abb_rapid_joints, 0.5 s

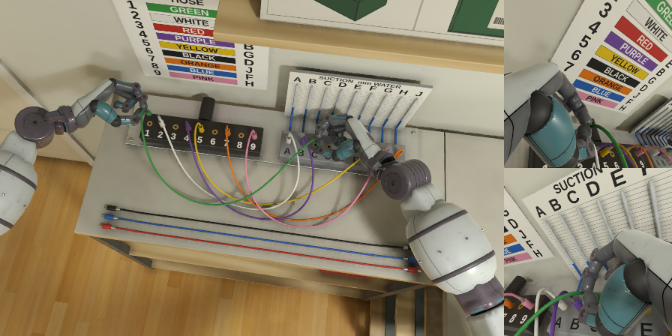R joints 109 43 -77 79 104 -29 39, 950 -94 76, -1 83 -56, 100 1 0, 0, tips 25 49 134, 33 65 136, 9 56 78. L joints 113 58 -81 70 148 -41 4, 931 340 146, 1 -91 -41, -100 -2 1, 0, tips 21 -49 134, 28 -66 137, 9 -56 79. Torso joints 292. Base. Camera 478 -9 1094, 34 6 -94, 16 -99 -1
T_ROB_R: MoveAbsJ [108.8,43.3,-77.1,79.4,103.8,-28.8,38.7], vmax, fine, tool0;
T_ROB_R: g_MoveTo 0.0;
T_ROB_R: Set_thumb [25.0,49.3,134.3];
T_ROB_R: Set_index [32.9,65.2,136.3];
T_ROB_R: Set_middle [8.5,56.4,78.5];
T_ROB_L: MoveAbsJ [113.5,58.3,-80.5,70.1,147.7,-40.9,4.3], vmax, fine, tool0;
T_ROB_L: g_MoveTo 0.0;
T_ROB_L: Set_thumb [21.5,-49.0,134.0];
T_ROB_L: Set_index [27.6,-65.6,136.8];
T_ROB_L: Set_middle [8.5,-56.2,78.7];
Set_torso [291.6];
Set_base [0.0,0.0,0.0];

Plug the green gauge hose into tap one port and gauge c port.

T_ROB_R: MoveAbsJ [108.7,43.2,-76.9,79.3,104.0,-28.8,38.4], vmax, fine, tool0;
T_ROB_R: Set_thumb [25.5,61.7,127.5];
T_ROB_R: Set_index [30.4,55.2,130.2];
T_ROB_R: Set_middle [8.5,56.3,77.9];
T_ROB_L: Set_thumb [25.8,-60.7,127.7];
T_ROB_L: Set_index [30.2,-54.1,129.3];
T_ROB_L: Set_middle [8.5,-56.2,78.4];
